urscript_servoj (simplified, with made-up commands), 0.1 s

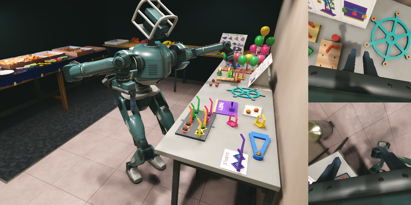R joints 113 82 -94 115 -79 106 110, 356 -386 920, 0 0 -100, -97 -25 0, 100. L joints 105 124 -85 74 87 -78 -20, 142 790 865, 41 24 -88, 53 -85 1, 19. Torso joints 242. Base. Camera 1160 -794 1349, -74 53 -42, 58 81 1
right: servoj([1.9764, 1.4324, -1.6322, 2.0112, -1.3742, 1.8507, 1.9277])
right: rq_move(24)
left: servoj([1.8362, 2.1714, -1.4778, 1.2900, 1.5138, -1.3670, -0.3560])
left: rq_move(212)
set_torso([0.242])
set_base([0.000, 0.000, 0.0000])

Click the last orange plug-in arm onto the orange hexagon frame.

left: servoj([1.8405, 2.0679, -1.4775, 0.9977, 1.5389, -1.3521, -0.5497])
set_base([0.000, 0.000, 0.0001])
